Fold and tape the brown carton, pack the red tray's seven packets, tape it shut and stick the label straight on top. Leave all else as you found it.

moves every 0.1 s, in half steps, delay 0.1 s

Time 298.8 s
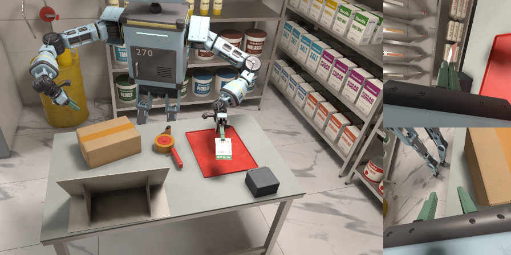C538 R367736574548582531553500415044e330673629 L544736527496521402502598521000e594689630

R577486403488500518500 L360498519502532500500
R577486403488500518500 L360496519502532500500e470522464
R577486405486502520500 L360496519502532500500
R577484403486502520496 L360494519502534500500
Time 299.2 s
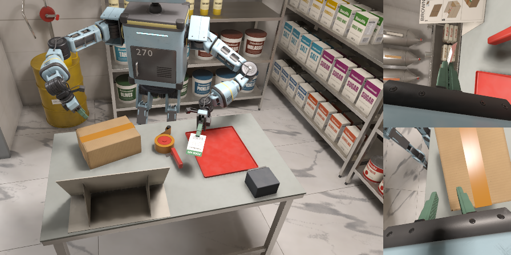C538 R384732552536591523553500415040e347670611 L514735532473523407507597522000e587695622

R577488405488502520500 L362498521502534500500
R574488410488500518500 L360494521500534500500e450522452
R545492445492500511500 L362496521500532500500e444518449
R514498480 L361494523500532502500e439518448
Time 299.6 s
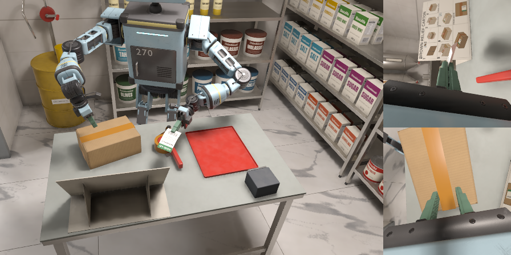C538 R400729533523596515553500415036e370668599 L484734536450523416512597520000e576700612

R494502499 L361494525500532502500e434516449
L359494524500534500500
L364492521500534502500
L366494522500532502500
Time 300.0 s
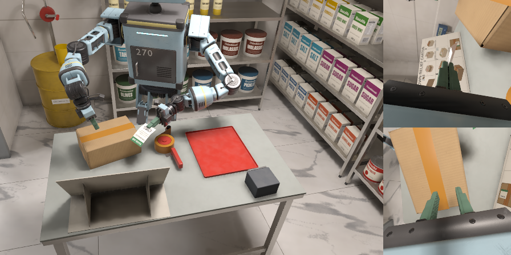C538 R400729532522597514552500415036e370668599 L453732542431522431516598516000e561703602

L365496524498532500500
L371494525498530500500e412492457
L422496516500518500500
L475498505
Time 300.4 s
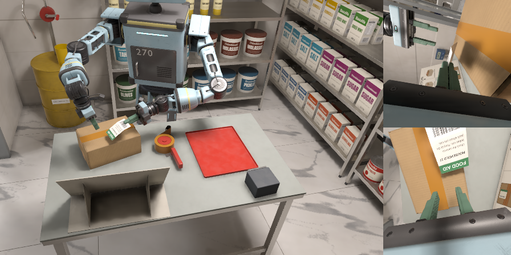C538 R400729532522596514553500415036e370668599 L426731547417521447518598511000e544703593

hold
hold
R500500500 L500502500500502500500
hold
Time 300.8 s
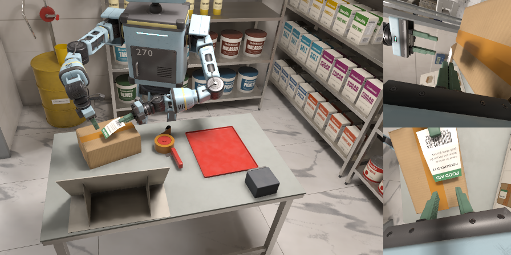C538 R400729532522597514553500415036e370668599 L425731547417521448518598511000e544703593

hold
R500500498
hold
hold
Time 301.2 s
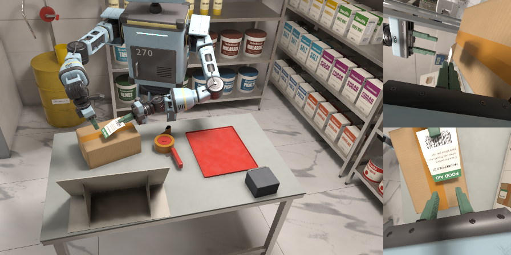C538 R400729532522596514553500415036e370668599 L425731547417521449518598511000e544703593

hold
R515524507 L503528496
R528546511 L503554494
R530560512500498500500 L502560498
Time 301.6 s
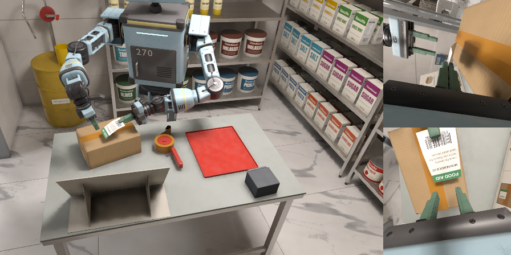C538 R402733533522596514553500415036e370670599 L425735547417521449518598511000e543708596

R523558508 L500546500
R517560509 L500534500
R513556507 L500524500
R507544503 L500512500
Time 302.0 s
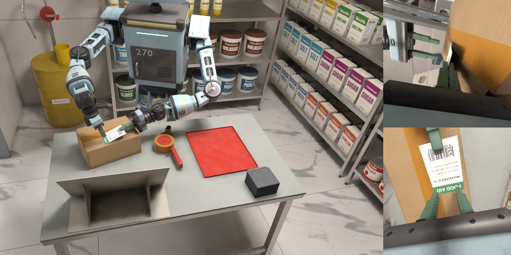C538 R407745535522596514553500415036e373677599 L425745546417521449518598511000e541714601

R502532502
R498516500
hold
hold
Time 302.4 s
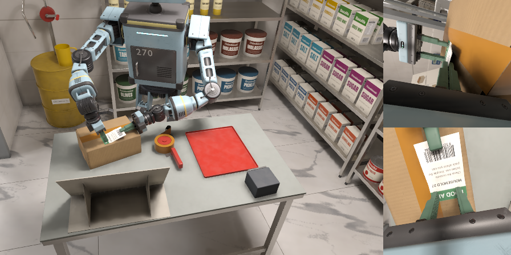C538 R407750535522596514553500415036e374679599 L425745546417521449518598510000e541715601

R498508500
R498510500 L502500500500500500512
hold
hold
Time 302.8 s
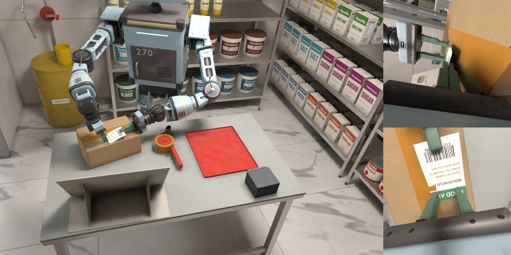C538 R408750535522596514553500415036e374679599 L425746546417521449518598511011e541715601

hold
hold
hold
L500498500
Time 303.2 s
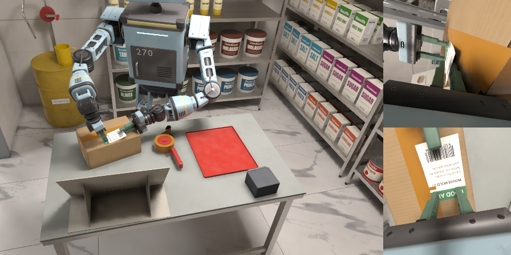C538 R408750535522596514553500415036e374679599 L425746547417521449518598511012e541715601

L513498507
L528496515
L535496521
R500508500 L537492521500500500519
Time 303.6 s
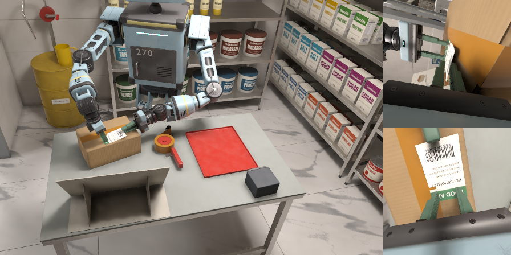C538 R408750535522596514553500415036e374679599 L429745549417521449518598511012e546715603

R509494506 L542470526
R520482514 L551446530500502500530
R536480523e481480503 L557430533
R543494529 L555434535
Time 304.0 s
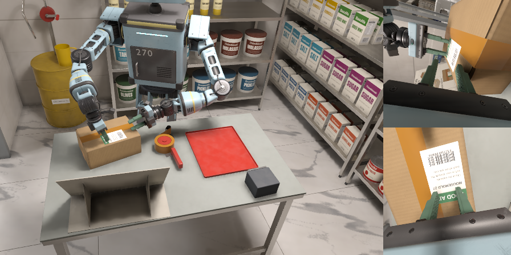C538 R410748537522597514553500415036e371677599 L440737555417521449518598511050e560706603

R531514520500500500500 L532462522
R511528508 L509488506
R502522500
R500508500 L498500498
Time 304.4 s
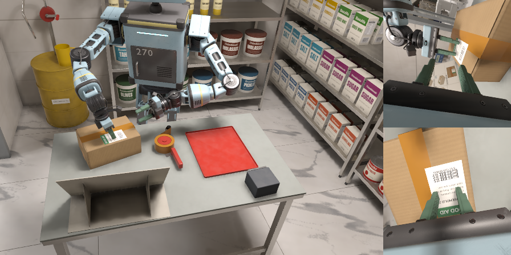C538 R416751540522597514553500415036e371677600 L445730559416521449518598511050e565702604

R509494506
R522482512
R535480521
R540494528
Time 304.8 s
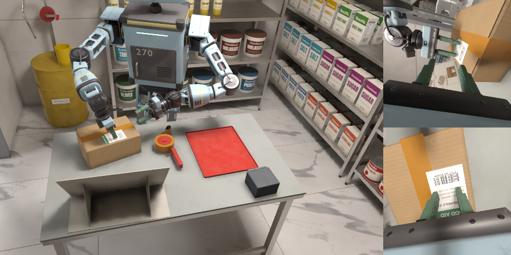C538 R419748542522597514553500415036e370676600 L445730559416521449518598511050e565702604

R529516522
R513526507
R504520501
hold
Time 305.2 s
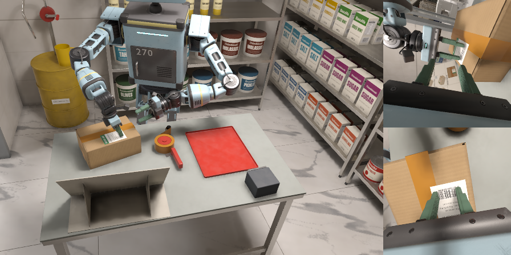C538 R424751545522597514553500415036e371677600 L445730559416521449518598510050e565702604

hold
hold
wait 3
L500498498
hold
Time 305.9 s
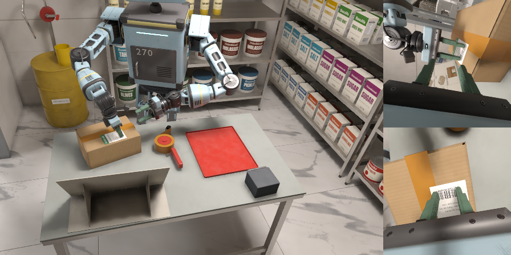C538 R424751546522597514553500415036e371677600 L445730559416521449518598511050e565702604

hold
hold
R493474495 L498500498
R483438491
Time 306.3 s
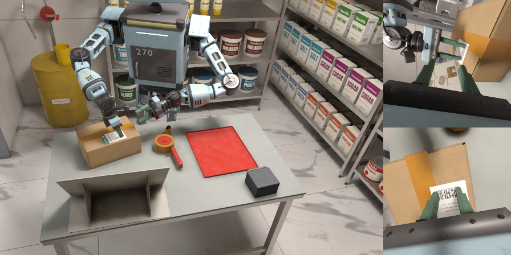C538 R424749545522597514553501415036e371676600 L445730559416521449518598511050e565702604

R471416480
R462422477
R456426473
R455426471
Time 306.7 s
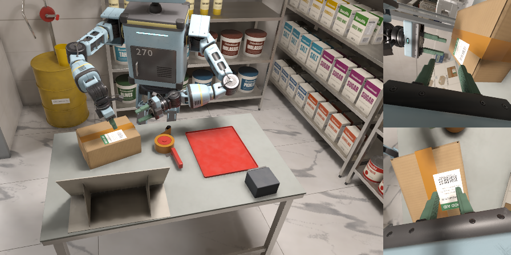C538 R416732540522597513553500415036e367668600 L445730558416521449518598510050e565702604

R455428471
R460432474
R474458485
hold
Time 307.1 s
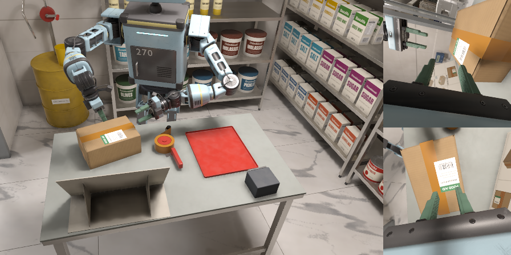C538 R408718535522597514553500415036e367661599 L445730558416521449518598510050e565702604

hold
hold
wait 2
L518484514500498500510
L533466529500498500520
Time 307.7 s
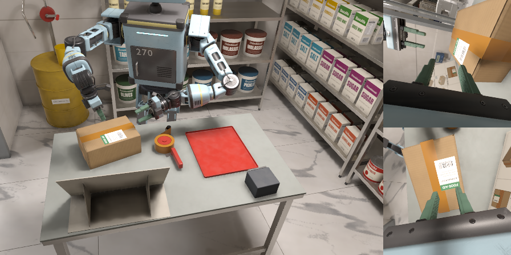C538 R408718535522597514553500415036e368661599 L446729559416521449518598511052e566701604

L538458534e545462510
L538458534500502500510e543462512
L536458533e541464518
L533462531e537468519
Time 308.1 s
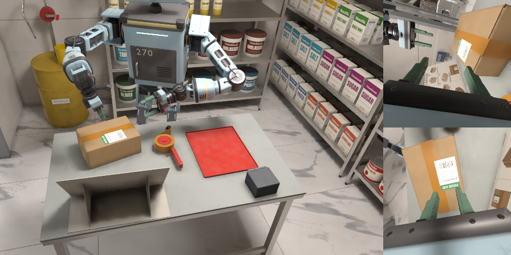C538 R408718535522597514553500415036e367662599 L454720566417521449518598511080e576693607

L521476518e522480512
Le507494503
hold
hold
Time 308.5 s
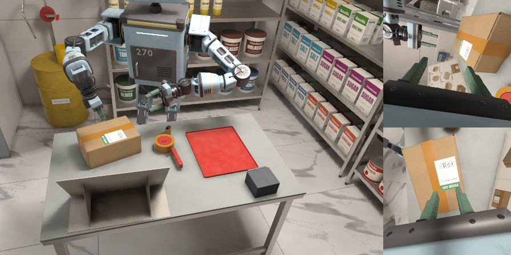C538 R408718535522597514553500415036e367661599 L458716569416521449518598510080e579691609

hold
R500500500
hold
L500500500
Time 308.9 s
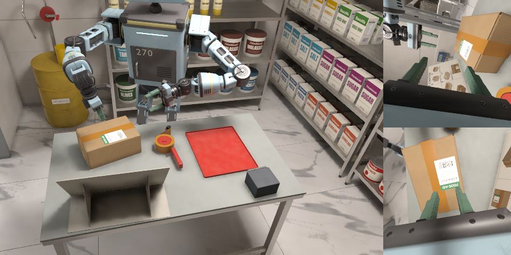C538 R408718535522597514553500415036e367661599 L458716569416521449518598510080e579691609

hold
hold
hold
hold
